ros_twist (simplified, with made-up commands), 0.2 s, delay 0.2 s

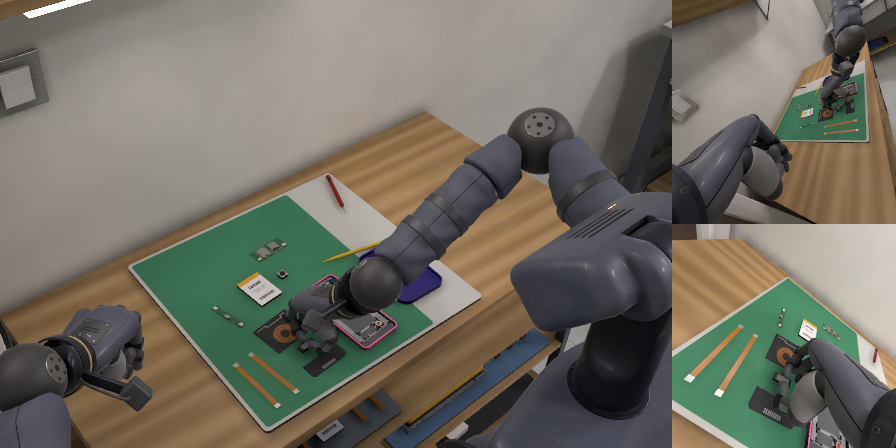R 500 45 811, -3 10 -99, 99 11 -2, 2, tips 18 35 105, 18 59 108, 6 44 65, -10 42 57, -22 41 52. L 479 329 1000, 17 -23 -96, -59 75 -29, 0, tips 21 -44 80, 17 -48 125, 6 -44 74, -10 -40 66, -22 -39 60. Base. Camera -167 532 1796, 59 -47 -66, -61 -79 2

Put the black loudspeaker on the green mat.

right_twist: {linear: {x: 0.001, y: 0.001, z: -0.005}, angular: {x: 0.00, y: 0.00, z: 0.00}}
right_gripper: {position: 0.000}
right_thumb: {thumb_x: 0.000, thumb_y: 0.000, thumb_z: 0.000}
right_index: {index_x: 0.000, index_y: 0.000, index_z: 0.000}
right_middle: {middle_x: 0.000, middle_y: 0.000, middle_z: 0.000}
right_ring: {ring_x: 0.000, ring_y: 0.000, ring_z: 0.000}
right_little: {little_x: 0.000, little_y: 0.000, little_z: 0.000}
left_twist: {linear: {x: 0.000, y: 0.000, z: 0.000}, angular: {x: 0.00, y: 0.00, z: 0.00}}
left_gripper: {position: 0.000}
left_thumb: {thumb_x: 0.000, thumb_y: 0.000, thumb_z: 0.000}
left_index: {index_x: 0.000, index_y: 0.000, index_z: 0.000}
left_middle: {middle_x: 0.000, middle_y: 0.000, middle_z: 0.000}
left_ring: {ring_x: 0.000, ring_y: 0.000, ring_z: 0.000}
left_little: {little_x: 0.000, little_y: 0.000, little_z: 0.000}
cmd_vel: {linear: {x: 0.000, y: 0.000}, angular: {z: 0.00}}
